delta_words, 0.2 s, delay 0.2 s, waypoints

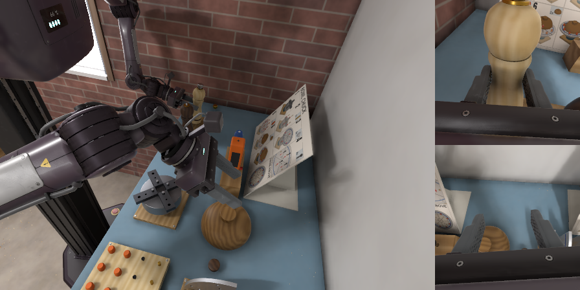R 60 362 276, 74 67 -4, -6 0 -100, 60. L -51 572 882, 95 27 -16, -14 -9 -99, 41. Base. Camera 680, 5 67 74, 100 -8 0

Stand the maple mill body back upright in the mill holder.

R near 1 tipaway 0 L right 3 away 3 tipright 1 close 39 B500500499
